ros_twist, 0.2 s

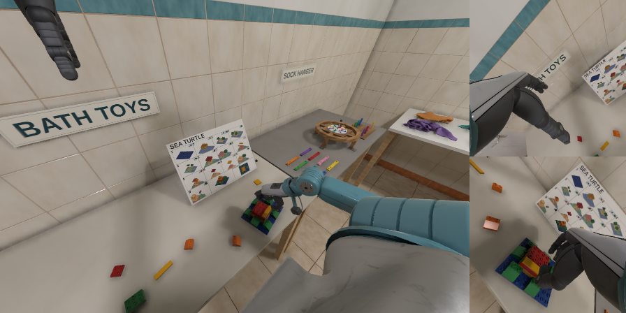R 317 -395 89, 0 0 -100, 97 24 0, 17, tips 17 26 106, 17 71 108, 6 43 75. L 471 -32 599, 0 0 -100, -100 0 0, 96, tips 15 12 123, 21 -106 124, 4 -106 125. Base. Camera 110 -55 634, 61 -50 -62, -63 -77 0

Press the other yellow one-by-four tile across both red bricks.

right_twist: {linear: {x: 0.063, y: 0.088, z: 0.252}, angular: {x: 0.00, y: -0.01, z: -0.05}}
right_gripper: {position: 0.016}
right_thumb: {thumb_x: 0.000, thumb_y: 0.000, thumb_z: 0.000}
right_index: {index_x: 0.002, index_y: -0.010, index_z: 0.001}
right_middle: {middle_x: 0.000, middle_y: 0.000, middle_z: 0.000}
left_twist: {linear: {x: 0.000, y: 0.000, z: 0.000}, angular: {x: 0.00, y: 0.00, z: 0.00}}
left_gripper: {position: 0.096}
left_thumb: {thumb_x: 0.000, thumb_y: 0.000, thumb_z: 0.000}
left_index: {index_x: 0.000, index_y: 0.000, index_z: 0.000}
left_middle: {middle_x: 0.000, middle_y: 0.000, middle_z: 0.000}
cmd_vel: {linear: {x: 0.000, y: 0.000}, angular: {z: 0.00}}
